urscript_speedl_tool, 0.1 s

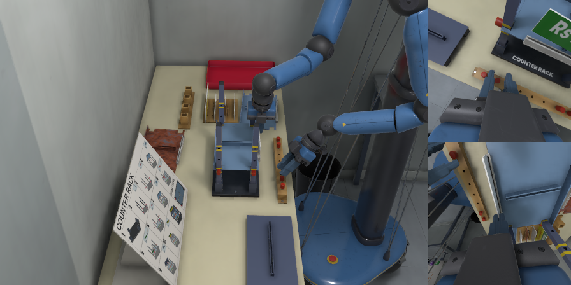R 159 1068 1400, 0 98 21, -100 -1 4, 1. L 239 1156 1276, -63 76 -14, -22 0 98, 25. Base. Camera 1246, 0 63 78, 100 0 0

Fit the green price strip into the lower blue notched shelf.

speedl(in_tool([0.008, 0.006, 0.032, 0.00, 0.00, 0.00]), a=5) # right
rq_move(255) # right
speedl(in_tool([0.000, 0.000, 0.000, 0.00, 0.00, 0.00]), a=5) # left
rq_move(188) # left
set_base([0.000, 0.000, 0.00])
